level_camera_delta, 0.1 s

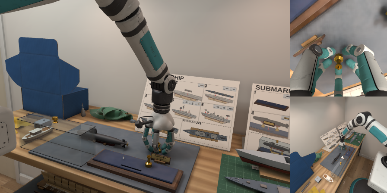R 71 397 732, 0 100 0, 31 0 95, 35, tips 0 -25 147, 25 -8 147, 15 21 147, -15 20 147, -24 -8 147. Camera 421, 1 26 97, 100 -5 0

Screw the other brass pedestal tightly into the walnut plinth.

R500500500500500500495t500504500i496501500m498497500r503497500l504501500
